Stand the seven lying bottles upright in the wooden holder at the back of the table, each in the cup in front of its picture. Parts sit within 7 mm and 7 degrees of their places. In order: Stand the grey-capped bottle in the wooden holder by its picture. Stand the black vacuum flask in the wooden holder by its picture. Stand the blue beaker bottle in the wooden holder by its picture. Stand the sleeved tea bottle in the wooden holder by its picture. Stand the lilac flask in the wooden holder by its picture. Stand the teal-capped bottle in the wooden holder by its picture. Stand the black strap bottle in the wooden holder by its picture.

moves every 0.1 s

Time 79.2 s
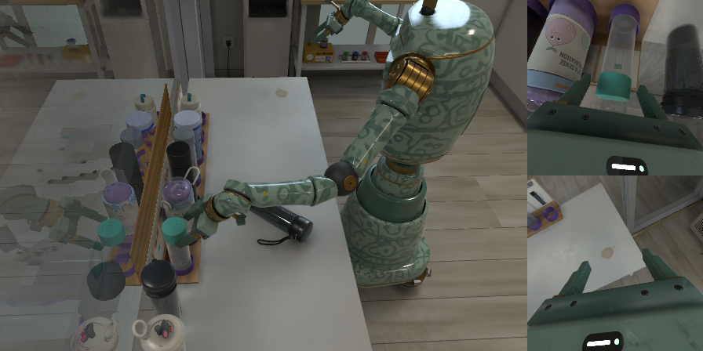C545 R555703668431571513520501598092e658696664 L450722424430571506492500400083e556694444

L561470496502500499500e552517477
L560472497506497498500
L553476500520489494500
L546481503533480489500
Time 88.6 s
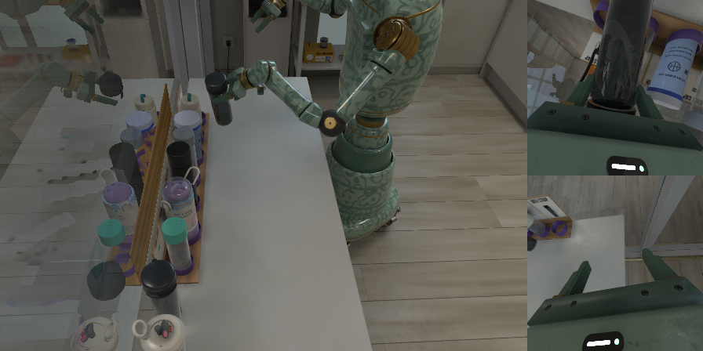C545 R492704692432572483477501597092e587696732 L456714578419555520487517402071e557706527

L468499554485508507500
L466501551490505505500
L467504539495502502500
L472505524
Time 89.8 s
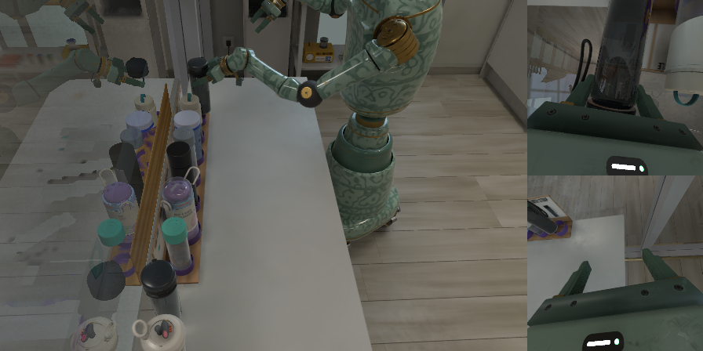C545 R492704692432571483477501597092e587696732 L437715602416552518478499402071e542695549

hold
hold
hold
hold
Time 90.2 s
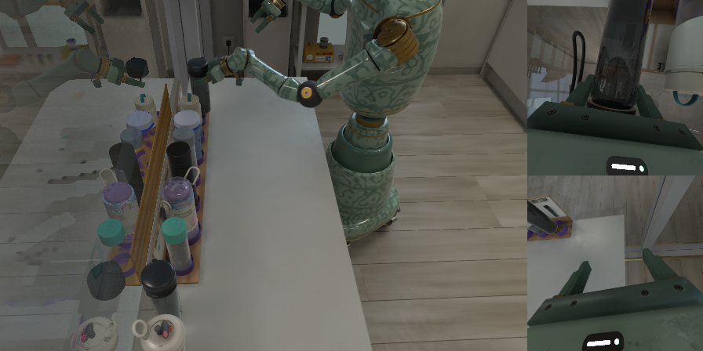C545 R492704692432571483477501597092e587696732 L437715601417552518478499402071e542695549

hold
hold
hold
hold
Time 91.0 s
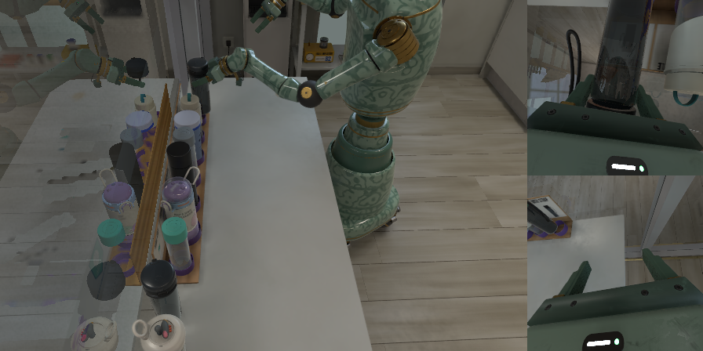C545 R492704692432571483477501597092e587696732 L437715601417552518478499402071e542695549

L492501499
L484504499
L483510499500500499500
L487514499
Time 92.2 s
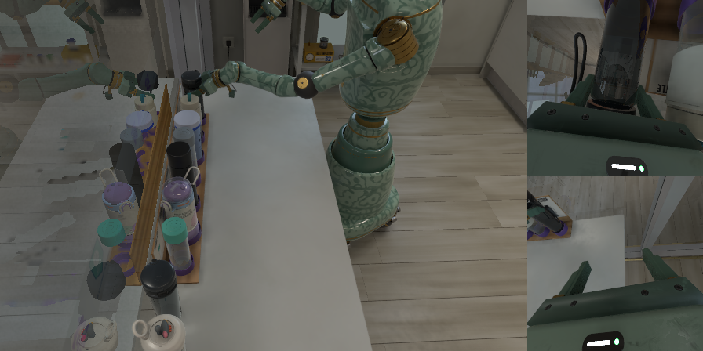C545 R492704692432571483477501597092e587696732 L430729601417553518478499402071e539690557

hold
hold
L500500499
hold
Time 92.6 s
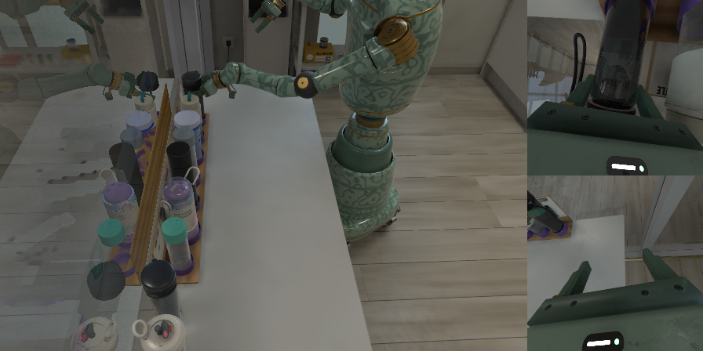C545 R492704692432571483477501597092e587696731 L430730601417552518478499402071e539691557

hold
hold
hold
L500500500499500500520
hold
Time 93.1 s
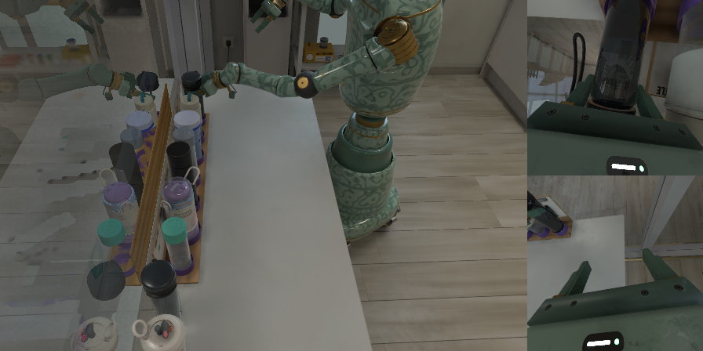C545 R492704692432571483477501597092e587696731 L430730601417552518478499402071e539690557

hold
hold
hold
hold
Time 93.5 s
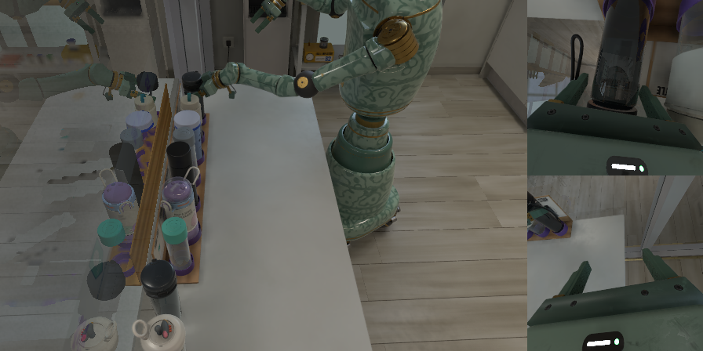C545 R492704692432571483477501597092e587696731 L430730601417553518478499402091e539690557

hold
hold
L509495498
L519489495e510518476
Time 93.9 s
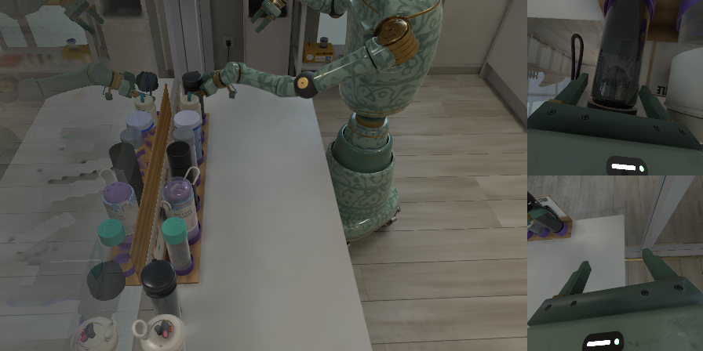C545 R492704693432571483477501597092e587696732 L431729601417553518478499402091e540692556

L531483492501500500500e516524468
L538480491e520525468
L542479490e523524471
L543479490e523521476
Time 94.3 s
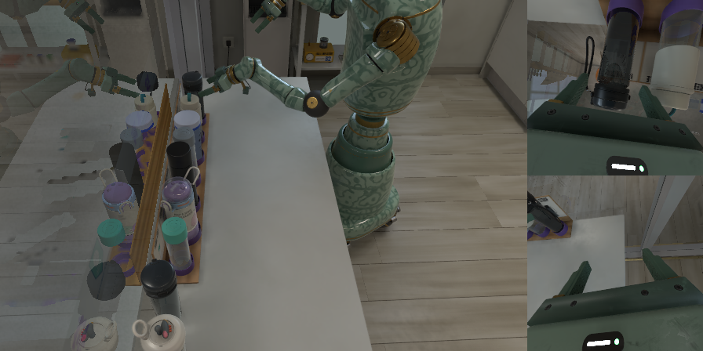C545 R492704692432571483477501597092e587696732 L446721597417553518478499402091e548702543

L543480490e523518480
L542482490e522515483
L535485491e518512487
L525489494e512508492
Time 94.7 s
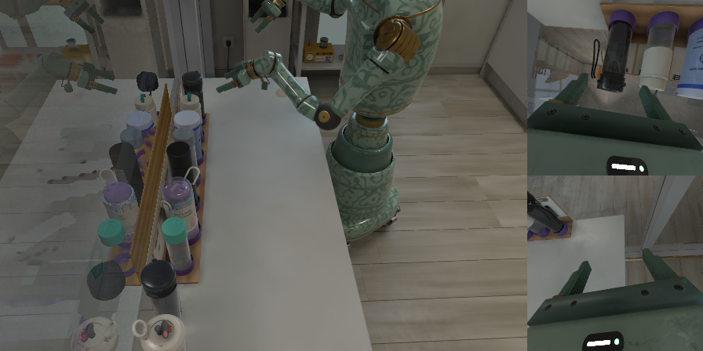C545 R492704692432571483477501597092e587696731 L463714593417552518478499403091e557709535

L514494497e506504496
hold
hold
hold
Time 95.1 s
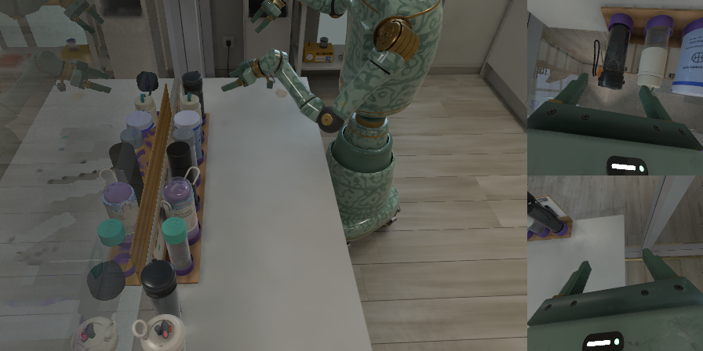C545 R492704692432571483477501597092e587696732 L467712593417553518478499402091e559710534

hold
hold
hold
hold
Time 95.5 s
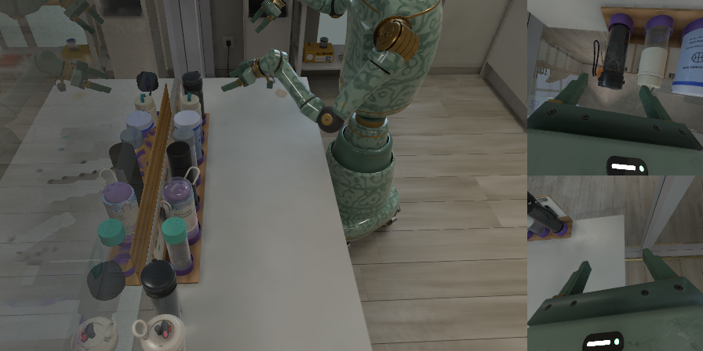C545 R492704692432571483477501597092e587696732 L466712593417553518478499402091e559710534

hold
hold
hold
hold
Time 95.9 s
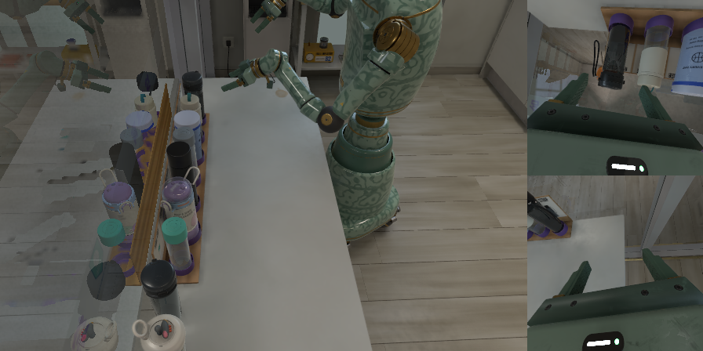C545 R492704692432571483477501597092e587696732 L466712593417553518478499402091e559710534

done
